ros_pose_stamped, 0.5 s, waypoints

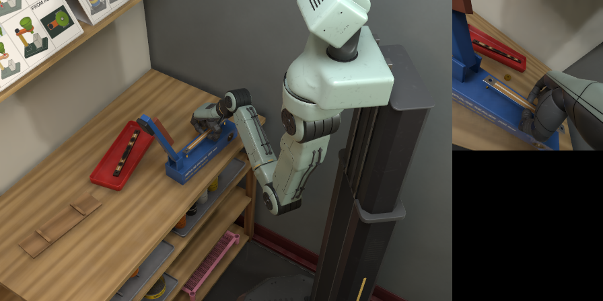R 298 -463 82, 0 -2 -100, 69 -73 1, 6, tips 22 37 128, 24 72 130, 8 54 76, -13 52 67. Base. Camera 405 981 1531, -8 -68 -73, -99 12 0
pose: {position: {x: 0.2980, y: -0.4628, z: 0.0815}, orientation: {x: 0.929, y: 0.370, z: -0.003, w: 0.009}}
gripper: {position: 0.0063}
thumb: {thumb_x: 0.0225, thumb_y: 0.0375, thumb_z: 0.1283}
index: {index_x: 0.0243, index_y: 0.0716, index_z: 0.1304}
middle: {middle_x: 0.0084, middle_y: 0.0541, middle_z: 0.0756}
ring: {ring_x: -0.0134, ring_y: 0.0520, ring_z: 0.0675}
base: {forward: 0.0000, left: 0.0000, turn_left: 0.000}

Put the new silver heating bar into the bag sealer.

pose: {position: {x: 0.2979, y: -0.4633, z: 0.0783}, orientation: {x: 0.929, y: 0.370, z: -0.003, w: 0.009}}
gripper: {position: 0.0000}
thumb: {thumb_x: 0.0233, thumb_y: 0.0433, thumb_z: 0.1262}
index: {index_x: 0.0253, index_y: 0.0658, index_z: 0.1279}
middle: {middle_x: 0.0084, middle_y: 0.0538, middle_z: 0.0759}
ring: {ring_x: -0.0134, ring_y: 0.0521, ring_z: 0.0675}
